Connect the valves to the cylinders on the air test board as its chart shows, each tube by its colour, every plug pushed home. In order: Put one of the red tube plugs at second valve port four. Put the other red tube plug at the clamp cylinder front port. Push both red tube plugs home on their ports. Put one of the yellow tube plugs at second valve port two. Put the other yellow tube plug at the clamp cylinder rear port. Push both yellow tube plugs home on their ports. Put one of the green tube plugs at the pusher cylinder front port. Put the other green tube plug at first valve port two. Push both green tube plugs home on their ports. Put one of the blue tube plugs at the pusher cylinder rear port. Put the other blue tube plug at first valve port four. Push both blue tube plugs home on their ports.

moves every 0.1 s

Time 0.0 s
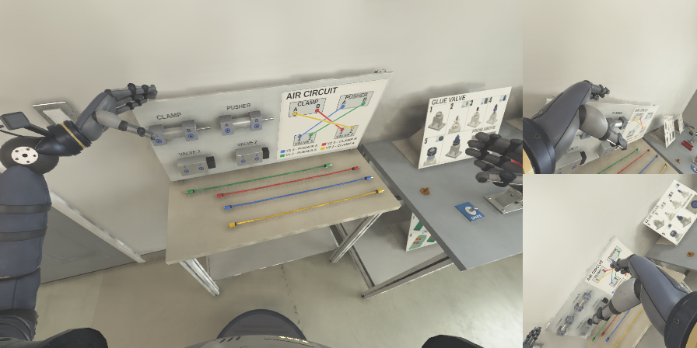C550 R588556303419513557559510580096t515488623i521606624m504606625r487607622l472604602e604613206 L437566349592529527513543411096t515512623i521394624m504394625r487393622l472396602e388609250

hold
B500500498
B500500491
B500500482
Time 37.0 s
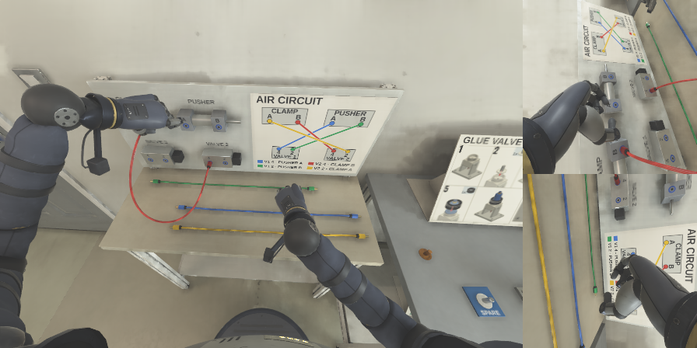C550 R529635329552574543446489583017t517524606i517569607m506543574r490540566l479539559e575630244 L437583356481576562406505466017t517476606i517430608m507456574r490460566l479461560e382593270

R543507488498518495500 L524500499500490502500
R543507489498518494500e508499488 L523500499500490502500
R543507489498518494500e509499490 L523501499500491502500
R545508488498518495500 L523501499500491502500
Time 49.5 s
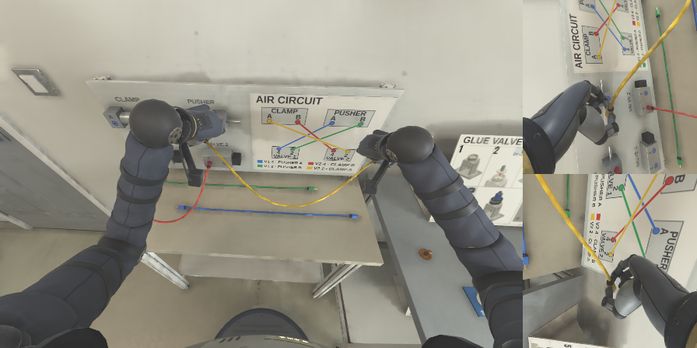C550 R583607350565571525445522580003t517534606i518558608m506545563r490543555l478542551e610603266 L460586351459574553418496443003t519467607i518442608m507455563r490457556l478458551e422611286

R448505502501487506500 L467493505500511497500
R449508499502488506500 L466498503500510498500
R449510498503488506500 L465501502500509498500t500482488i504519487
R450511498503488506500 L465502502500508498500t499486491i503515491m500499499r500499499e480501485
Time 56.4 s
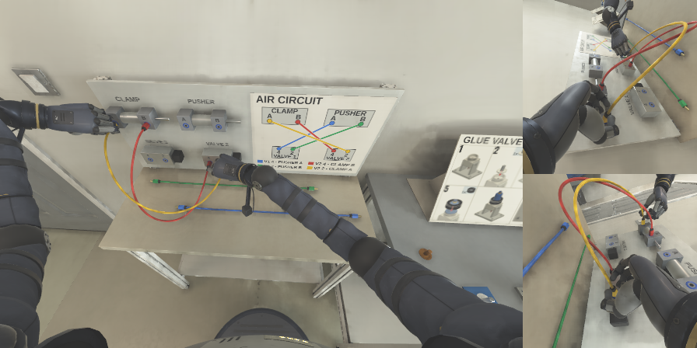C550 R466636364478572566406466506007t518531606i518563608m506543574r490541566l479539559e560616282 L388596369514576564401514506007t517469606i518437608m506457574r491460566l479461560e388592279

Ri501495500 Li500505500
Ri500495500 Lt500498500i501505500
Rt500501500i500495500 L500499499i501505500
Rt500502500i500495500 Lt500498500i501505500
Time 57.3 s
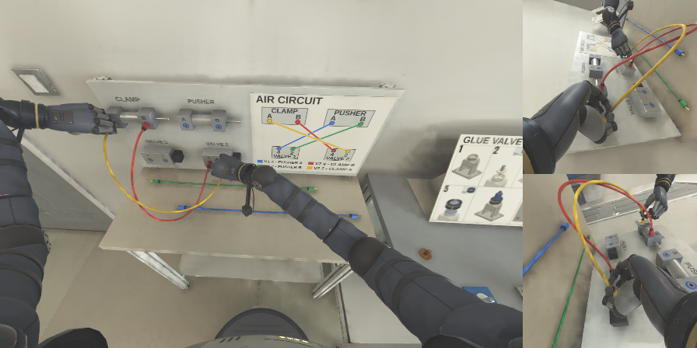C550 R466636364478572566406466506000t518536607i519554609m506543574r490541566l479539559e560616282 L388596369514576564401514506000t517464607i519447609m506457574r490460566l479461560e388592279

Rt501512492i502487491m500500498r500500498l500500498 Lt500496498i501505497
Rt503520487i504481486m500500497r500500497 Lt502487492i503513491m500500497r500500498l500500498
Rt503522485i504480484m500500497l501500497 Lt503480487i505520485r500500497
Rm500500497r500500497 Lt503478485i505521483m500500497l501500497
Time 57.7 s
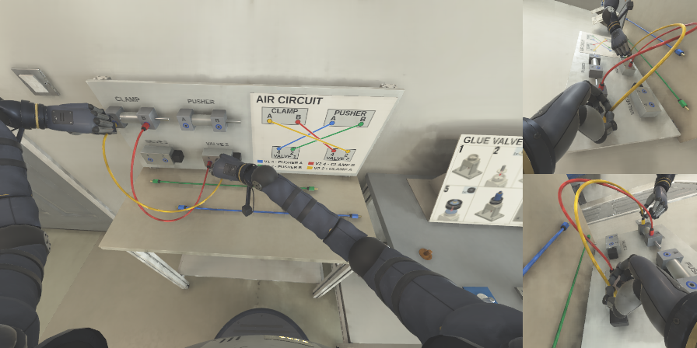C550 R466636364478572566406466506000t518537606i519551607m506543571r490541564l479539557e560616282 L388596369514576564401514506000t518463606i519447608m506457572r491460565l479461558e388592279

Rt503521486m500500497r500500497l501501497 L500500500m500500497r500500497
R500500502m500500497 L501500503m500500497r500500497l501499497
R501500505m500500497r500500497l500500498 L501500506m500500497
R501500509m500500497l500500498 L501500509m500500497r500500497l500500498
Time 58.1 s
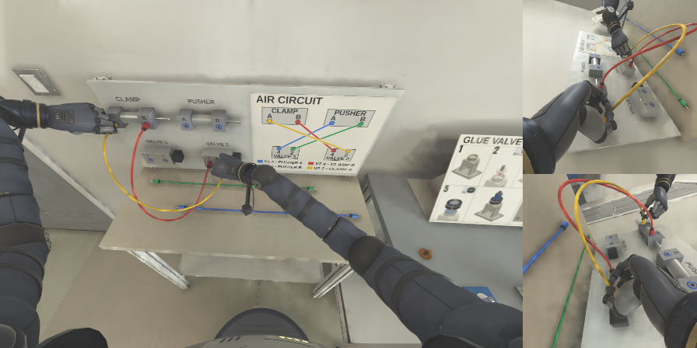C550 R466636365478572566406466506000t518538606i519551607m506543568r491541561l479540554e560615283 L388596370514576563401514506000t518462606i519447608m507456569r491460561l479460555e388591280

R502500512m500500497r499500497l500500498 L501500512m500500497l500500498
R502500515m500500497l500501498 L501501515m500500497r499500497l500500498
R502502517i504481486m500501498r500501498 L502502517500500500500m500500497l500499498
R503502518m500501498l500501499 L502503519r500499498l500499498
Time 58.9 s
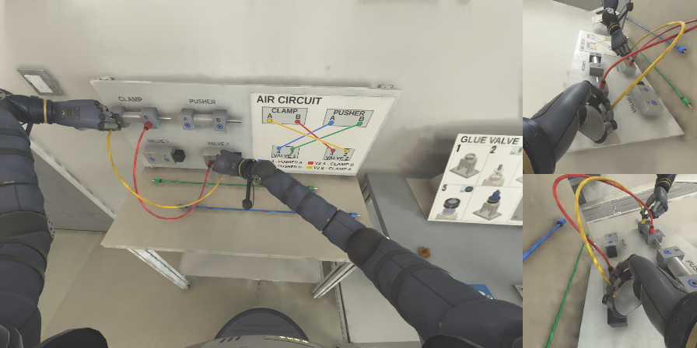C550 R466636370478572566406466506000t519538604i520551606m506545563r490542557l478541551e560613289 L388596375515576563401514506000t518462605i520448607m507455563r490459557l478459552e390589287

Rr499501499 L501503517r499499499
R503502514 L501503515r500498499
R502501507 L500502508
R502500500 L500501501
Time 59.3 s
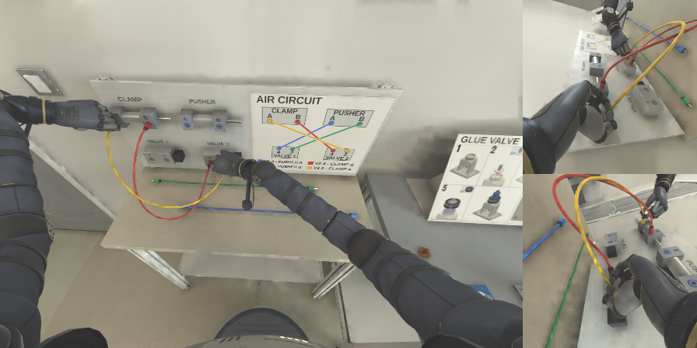C550 R466636369478572566406466506000t518538604i520551606m506545563r490543556l478542551e560613287 L388596373514576564401514506000t518462605i520448607m507455563r490457556l478458551e389589285

R502501495 L501500496i504520485
R502501493 L501500494
R500500494 L500500495
R499500495t502519488i504482487 L499500496t502481487i504519485
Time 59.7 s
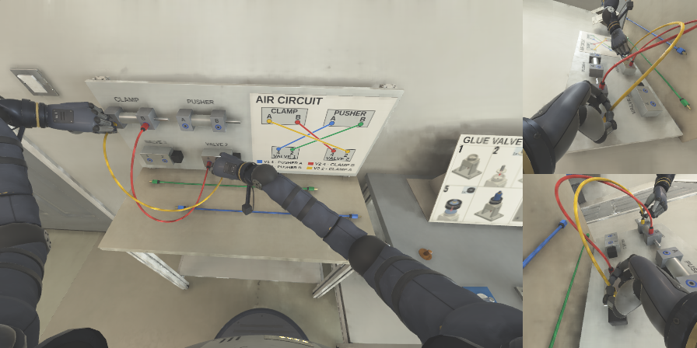C550 R466636365478572566406466506000t518538606i519551607m506545563r490543556l478542551e560615283 L388596369514576564401514506000t518462606i519448608m507455563r490457556l478458551e388591279

Rt503521486i505480485 L499499496t502484490i503517488
Lt502482488i504518486
Ri505480484 Lt503480486i505520484
Rt503522485 Lt503479485i505521483
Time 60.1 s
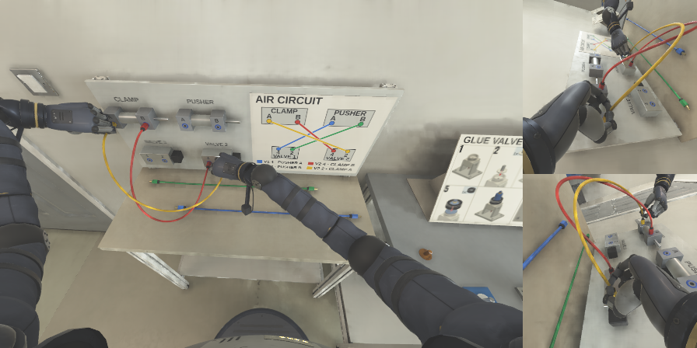C550 R466636364478572566406466506000t518538606i519551608m506545563r490543556l478542551e560615282 L388596369514576563401514506000t518462606i519448608m507455563r490457556l478458551e388591279

hold
R500499498t502516489i503486488m500500502r500500501l501499501 L500499499t502484490i503515488m500500502r500501502l501501501
R500499501t500502496i500501496m500499505r500499504l501497503 L500499502t501498497i501500496m500500504r500503503l501502504
R500500502t499490501i498515500m500500507r500498508l501498507 L500498503t499510501i498486499m500502508r500502508l500501505
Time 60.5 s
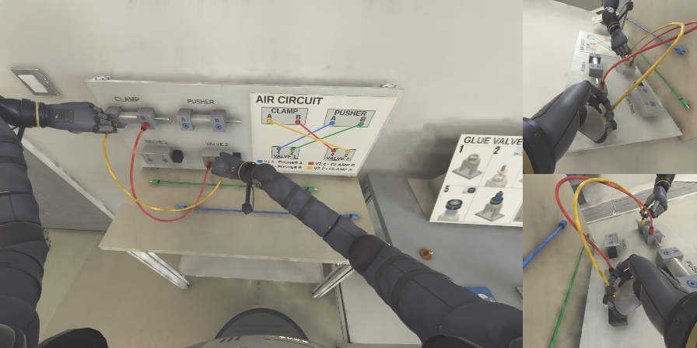C550 R466636365478572566406466506000t518538606i519552607m506545565r490542557l478541552e560615283 L388596370514576563401514506000t518462606i519447608m507455564r490458557l479459552e388591280

R500499502t499486501i497518501m500499508r500499505l500499504 L500499503t499515500i497483499m500501508r500503506l501502507
R502495498t500486501i498518501l500500503 L501497502t499515501i497483500m500501507r500500503l500501505
R504490494t500492500i499507500m500499504r500500502l500500502 L501495500t500508500i499493500r500500502
R507485484t500498500i500501500 L500493496t500502500r500500502
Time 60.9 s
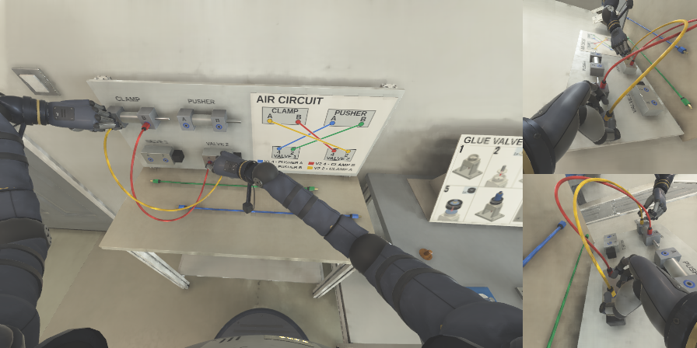C550 R467634365478572566406466506019t517524606i517572607m506544573r490541563l478540557e561615283 L388595371514576563401514506019t517477606i517429607m507457573r490460563l478461559e388590281

R509482475i500498500m500500502 L499491492t500499500i500502500r500500502
R516484471500504499500r500500502l501500501 L498489488r500500502
R524488471499509498500 L497486486
R529495480498514497500r500499501 L495484484
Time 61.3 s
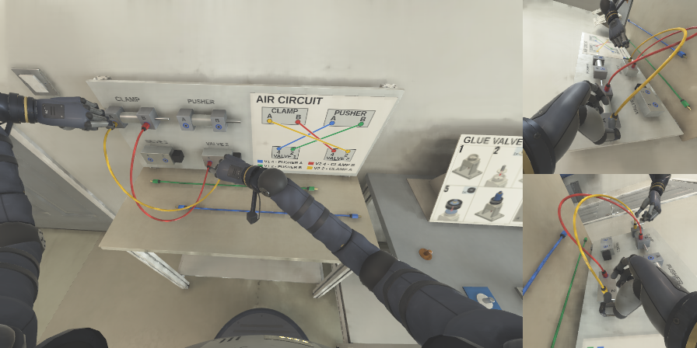C550 R474627353483573567406467512018t517524606i517570608m506544574r490541566l479540559e566621274 L387590367514576564401514506017t517476606i517431607m507457574r490460566l478461559e386590279

R530501492498517496500e501511478 L494483483e489496488
R529505499498519495500e505504490 L500485484500497501500e487499482
R527506501498519495500e504502495 L509489487499493501500e491506480
R526506502498519495500e502501497 L516492491500491501500
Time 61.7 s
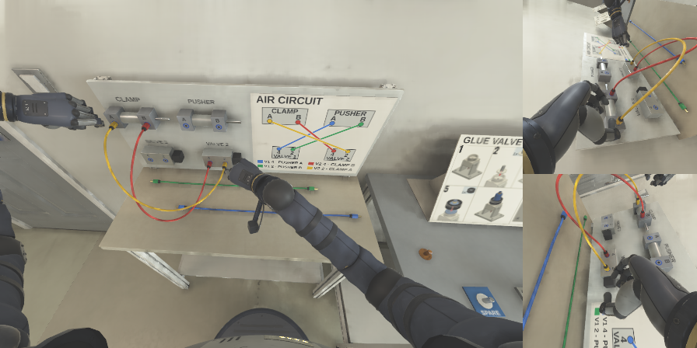C550 R488629351505575566411474537018t517524606i517570608m506544575r490540566l479540559e568624268 L387584360510576564401513500017t517476606i517431607m507457574r490460566l478461559e382590272

R526506503498518495500e499501498 L519495494500490502500
R526506503498518495500e495503496 L520498496500490502500
R524506502498519495500e494502498 L520499498500490502500
R524506502498519495500e498499504 L520500499500490502500
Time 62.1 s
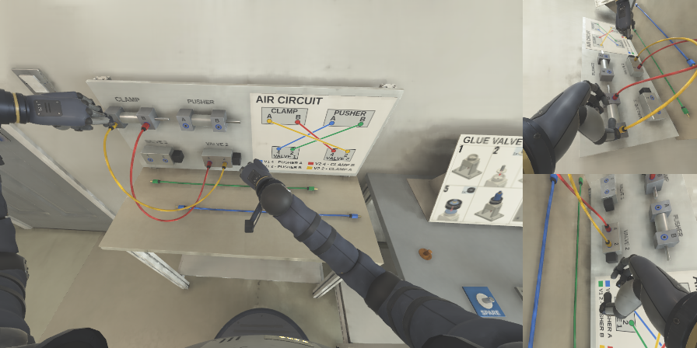C550 R499631352528576559423481561018t517524606i517570608m506544575r490540566l479540559e567625267 L395583358497576565402509485017t517476606i517431607m507457574r490460566l478461559e383596268

R524506503498518495500e496499504 L520501498500490502500
R524506504498518495500 L520501499500490502500
R524506503498518495500 L520500499500490502500
R525506503498518495500 L520500499500490502500
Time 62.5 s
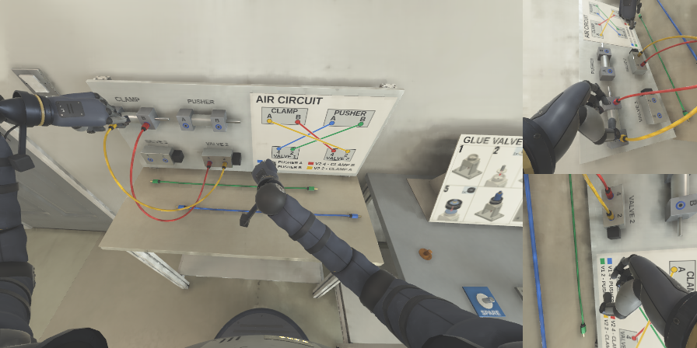C550 R511634353548575546442488580018t517524606i517570608m506544575r490540566l479540559e564625267 L403583357485576563405506470017t517476606i517431607m507457574r490460566l478461559e384599266

R526507503498518495500 L520501500500490502500
R525507504498518495500 L521501500500490502500
R526507504498518495500 L521501500500490502500
R527507505498518495500 L519501499500490502500
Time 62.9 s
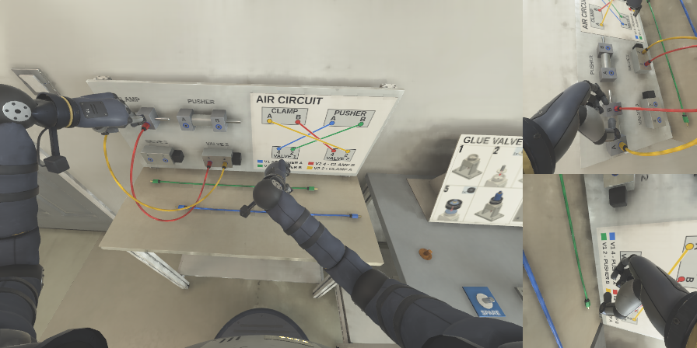C550 R523637354563572528465494593018t517524606i517570608m506544575r490540566l479540559e560625268 L412583357473576560411503455017t517476606i517431607m507457574r490460566l478461559e387601267

R528508505498518495500 L518500499500491502500
R529510506498518495500 L518500500500492502500
R530511506498518495500 L516501500499492502500
R532514508499518495500 L514501500499493502500
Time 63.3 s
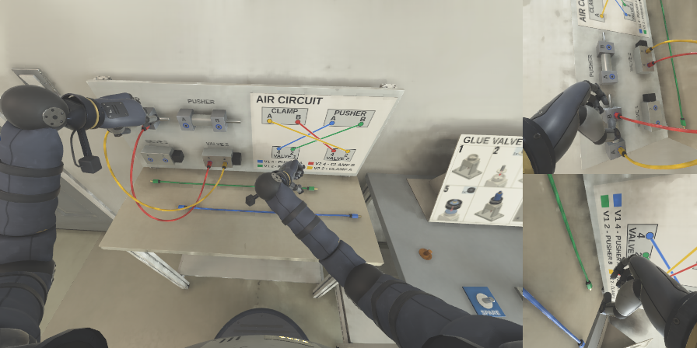C550 R536641355573568507492499600018t517524606i517570608m506544575r490540566l479540559e557623271 L419584357463575555417500444017t517476606i517431607m507457574r490460566l478461559e389601271

R532518510499516496500 L513500500500494501500
R527522512499510497500 L511500500500495501500
R519524513499505499500e504495507 L509500499500495501500
R513520511 L507500499500496501500
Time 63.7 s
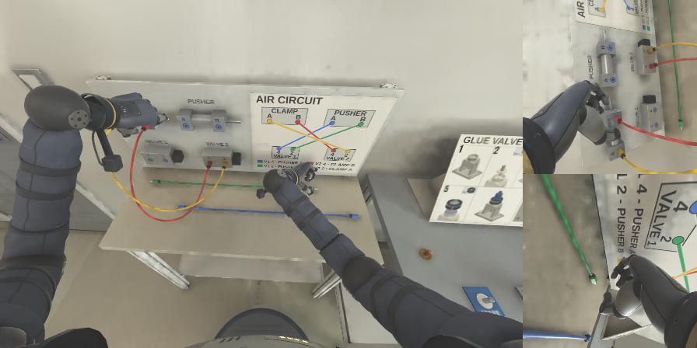C550 R548650360576564493509500600018t517524606i517570608m506544575r490540566l479540559e557621274 L423584356457574551422499437017t517476606i517431607m507457574r490460566l478461559e392602274

R508514508 L505500500
R504509504 L503500500500499500500
hold
hold
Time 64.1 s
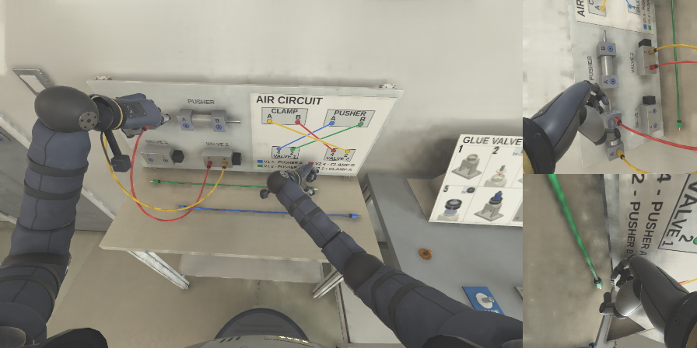C550 R550654362576565493509500600017t517524606i517569607m506544575r490540566l479540559e557621275 L425584357456574550424498435017t517476606i517431607m507457574r490460566l478461559e393602275

hold
hold
R501508501500499499500
R502516502500498499500i500502500
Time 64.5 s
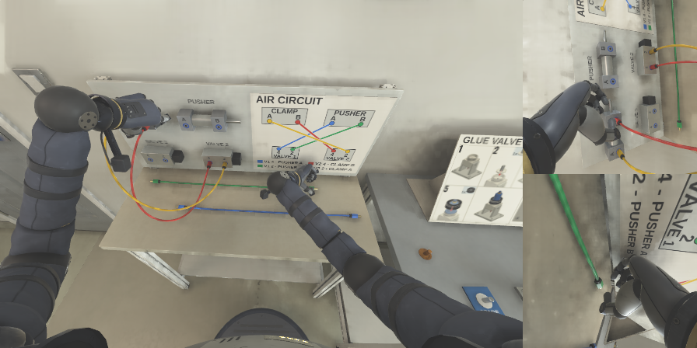C550 R550655362576564494508500600017t517524606i517569607m506544575r490540566l479540559e557621275 L425584357456574550424498435017t517476606i517431607m507457574r490460566l478461559e393602275

R502518502499498500500
R501514502i500502501
R500508500500500500500
R500502500
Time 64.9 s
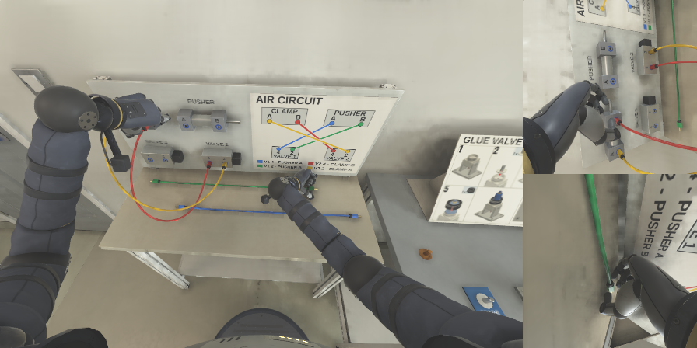C550 R551661362577564496506500600018t517524606i517570608m506544575r490540566l479540559e557622274 L425584356456574550424498435017t517476606i517431607m507457574r490460566l478461559e393602275

hold
hold
Rt501505500i501495500
hold
Ri501495500
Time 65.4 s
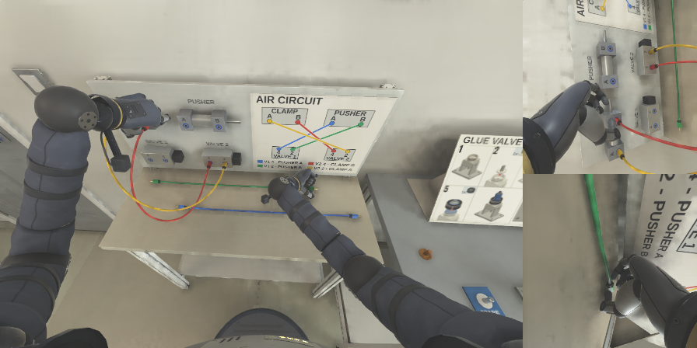C550 R551661363577564496506500600012t517528606i518566608m506544575r490540566l479540559e557622274 L425584356456574550424498435017t517476606i517431607m507457574r490460566l478461559e393602275

Ri500495500
Ri500495500
Rt500502500i500495500
Rt501503500i501495500
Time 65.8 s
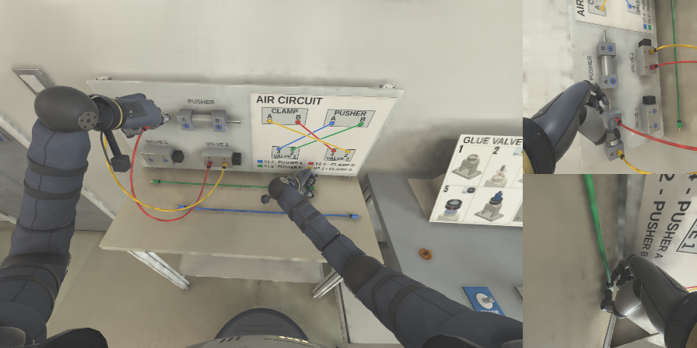C550 R551661363577564496506500600008t517530606i518562608m506544575r490540566l479540559e557622274 L425584356456574550424498435017t517476606i517431607m507457574r490460566l478461559e393602275

Rt501504500i501495500
Rt500504500i501495500
Rt500503498i500496497m500500499
Rt501511494i502488492m500500497r500501498l500500498
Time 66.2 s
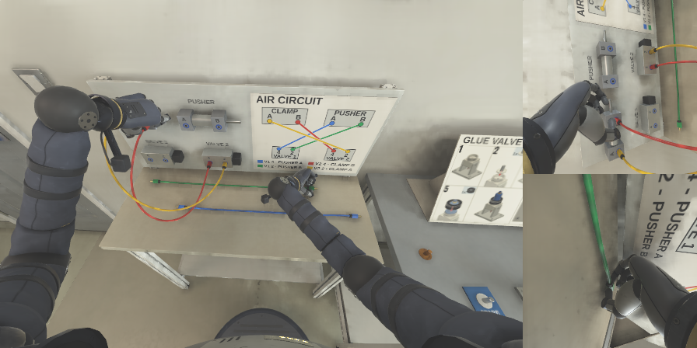C550 R551661363577564495506500600005t517532606i518560608m506544574r490540566l479540559e557621274 L425584356456574550424498435017t517476606i517431607m507457574r490460566l478461559e393602275

Rt502518489i504482487r500500497
R500498499t503520489i505481487m500500497l500500497 L505500500501499500500
R500493500i504482489m500500497r500500497 L512500499
R504488500t501516492i503484491m500500497r500500497l501501498 L522500498502499498500e514507508
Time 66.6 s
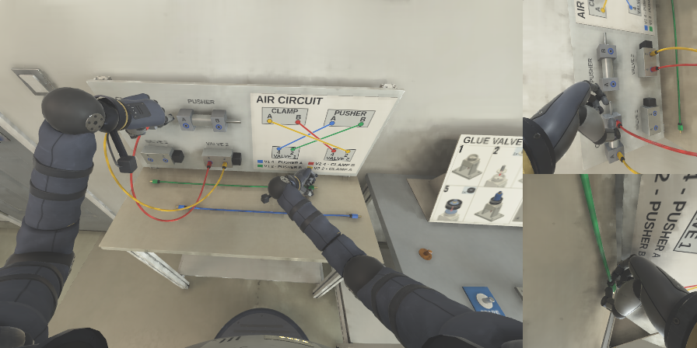C550 R551659362576564495506500600002t519534605i518558607m507544570r490540562l479540556e558622274 L428584356456574551424499435017t517476606i517431607m507457574r490460566l478461559e395602276

R512486499t500512495i502488494m500500497l501501498 L533500498504498497500e521510510
R522488497t500508496i502491495m500500497r500500497l501501498 L542500498504497497500e526510513
R531493496t500508496i502490495m500500497l500500498 L549499497505497496500
R536497495m500500497r500501497l500500498 L552500496505497495500
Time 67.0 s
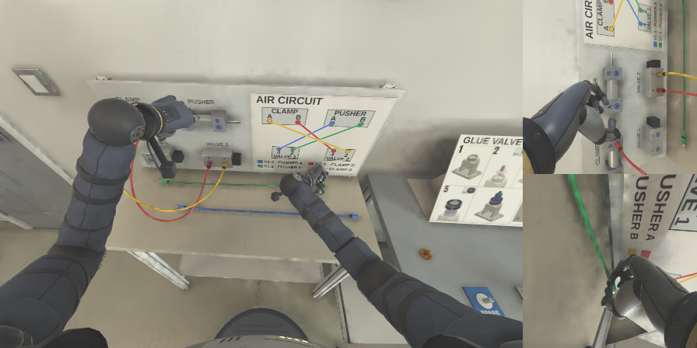C550 R561655361577564495506500600002t519534606i518558608m507544566r490540559l479541553e564622272 L447584355458573554427509432017t517476606i517431607m507457574r490460566l478461559e405607281

R539497495 L552501496505496496500
R539496496m500500497r500501498l500501498 L551503497505495496500
R540497496 L551507498505495497500
R540497495e529497490 L549515499504493498500
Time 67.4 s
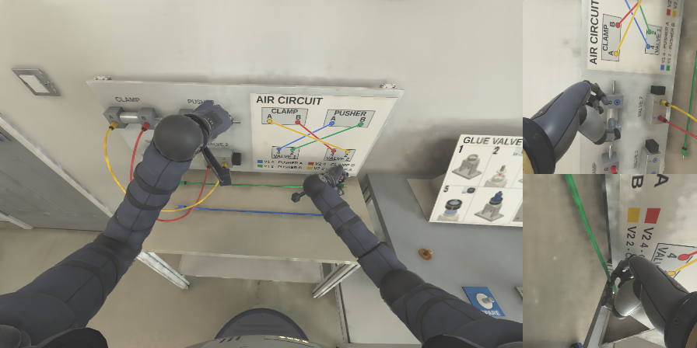C550 R578654359577564495506500600002t519534606i518558608m507544563r490541557l478541551e576623267 L469586354457571556434517427017t517476606i517431607m507457574r490460566l478461559e421610286

R540497495m500501499r500501499e529496490 L545524500503491499500
R540496495e527495489 L538534502501489500500
R539497495 L529542504499487502500
R539497495 L519547505498486504500
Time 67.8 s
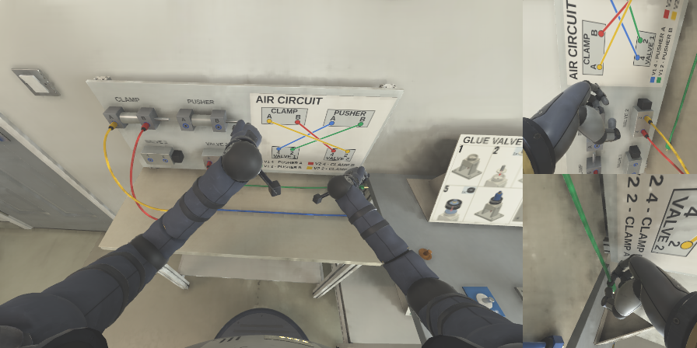C550 R596652357576564495506500600003t519534606i518558608m507545562r490542556l478541551e588620262 L484602355447570547448516416017t517476606i517431607m507457574r490460566l478461559e436615285

R539496496 L510550506497486505500
R540496495 L505551507496486505500
R540496495 L501552508495486505500
R539497495 L499552509495486505500
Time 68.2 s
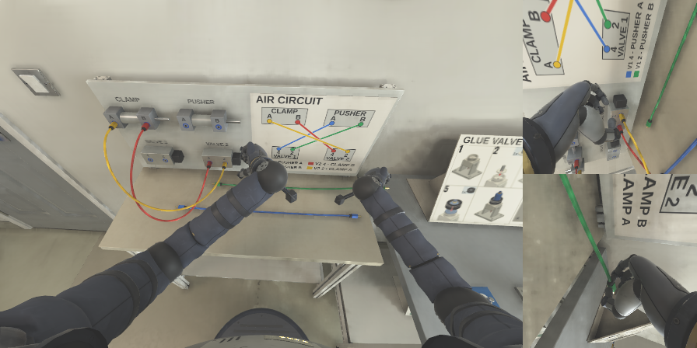C550 R613651355577564495506500600003t519534606i518558608m507545562r490542556l478541551e598617257 L485624358433568529466507406017t517476606i517431607m507457574r490460566l478461559e444618281

R538497495 L498552509496486505500
R536497496 L497549510497487504500e513495506
R532498496 L495546512497489503500e506487517
R527498497 L491539514498490502500e503484520
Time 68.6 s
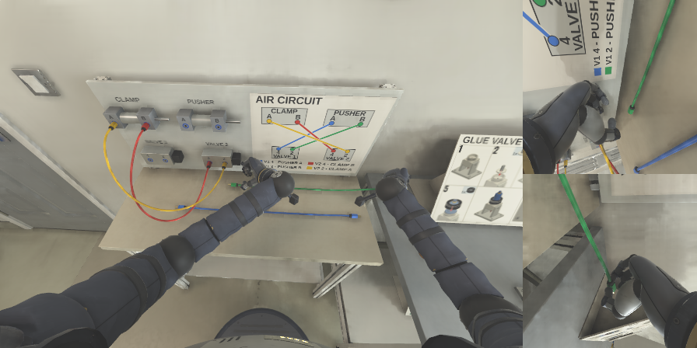C550 R628650353577564495506500600003t519534606i518558608m507545562r490542556l478541551e605613253 L483645362424564512485500401017t517476606i517431607m507457574r490460566l478461559e450616284

R523497498 L489531514499492500500e502485519
R518498498 L490522512500494500500e502487515
R514498497 L492515509500496500500e503491510
R510498498 L496509506500498499500e502495505
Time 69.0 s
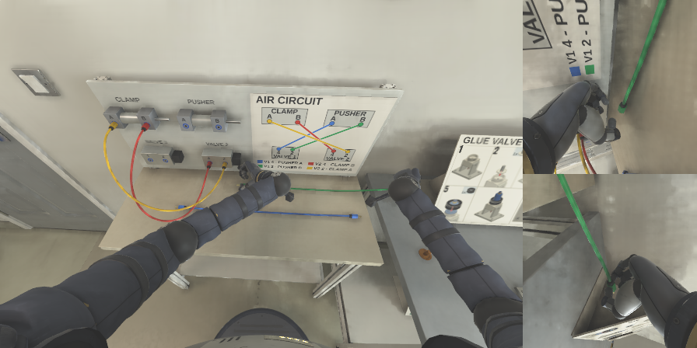C550 R636649352577564495506500600003t519534606i518558608m507545562r490542556l478541551e609611251 L480654366423564505493500400017t517476606i517431607m507457574r490460566l478461559e452611290

L498503502500499499500
R500500500
hold
Li500499501
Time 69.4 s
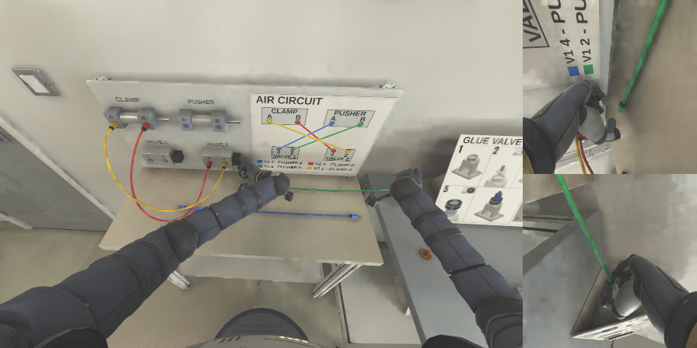C550 R636649352577564495506500600003t519534606i518558608m507545562r490542556l478541551e610610251 L479655367423564505493500400017t517476606i517431607m507457574r490460566l478461559e452610290

hold
Rt499508496r499501499
hold
R499500501
hold
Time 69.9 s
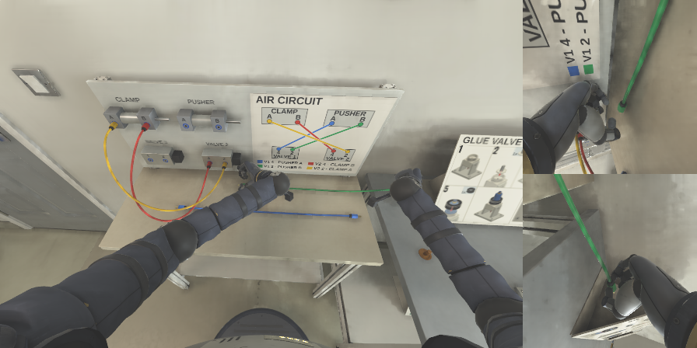C550 R636649352577564495506500600003t518534606i518558608m507545562r489543556l478542551e610610251 L479655367423564505493500400017t517475606i517431608m507457574r490460566l478461559e452610290

hold
R500500500
L500502500
L502508500500501500500e501498503
L505514500e503496504
